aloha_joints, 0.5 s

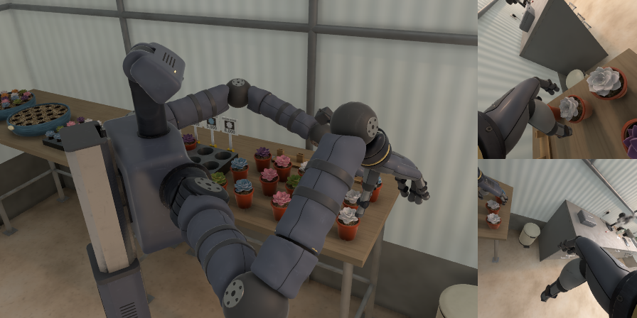R joints 62 101 -19 113 101 -92 20, 364 -451 389, 0 0 -100, 100 0 0, 96, tips 15 -12 123, 21 106 124, 4 106 125, -13 107 122, -28 104 102. L joints 97 7 -108 77 68 -47 30, 634 -71 115, 21 19 -96, -67 74 0, 83, tips 15 2 124, 24 -96 126, 6 -96 126, -10 -40 66, -22 -39 59. Torso joints 649. Base. Camera -158 -937 875, 36 79 -49, 89 -44 -6
[1.692, 0.129, -1.886, 1.340, 1.180, -0.825, 0.526, 0.87, 0.015, 0.002, 0.124, 0.024, -0.096, 0.126, 0.006, -0.096, 0.126, -0.010, -0.040, 0.066, -0.022, -0.039, 0.059, 1.080, 1.756, -0.324, 1.977, 1.771, -1.610, 0.341, 1.00, 0.015, -0.012, 0.123, 0.021, 0.106, 0.124, 0.004, 0.106, 0.125, -0.013, 0.107, 0.122, -0.028, 0.104, 0.102, 0.649, 0.000, 0.000, 0.000]

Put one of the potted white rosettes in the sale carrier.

[1.637, 0.115, -1.931, 1.317, 1.114, -0.766, 0.578, 0.82, 0.015, -0.003, 0.124, 0.023, -0.093, 0.126, 0.006, -0.092, 0.126, -0.010, -0.041, 0.065, -0.021, -0.039, 0.059, 1.081, 1.757, -0.326, 1.977, 1.772, -1.609, 0.341, 1.00, 0.015, -0.012, 0.123, 0.021, 0.106, 0.124, 0.004, 0.106, 0.125, -0.013, 0.107, 0.122, -0.028, 0.104, 0.102, 0.649, 0.000, 0.000, 0.000]
